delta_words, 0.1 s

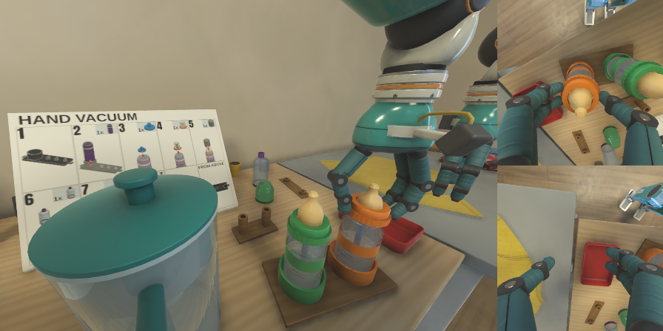R 399 149 295, 0 100 0, -79 0 -61, 76, tips 0 -47 146, 12 46 146, -12 46 147. L 182 146 216, 0 100 2, -100 0 1, 50, tips 0 35 145, 12 -32 146, -12 -32 147. Base. Head -5 21. Camera 1065, 0 35 94, 100 0 0

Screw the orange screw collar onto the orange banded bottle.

R right 0 open 1t500500500i500500500m500500500 L up 2 tipaway 0 close 14t500478495i500519495m500516496
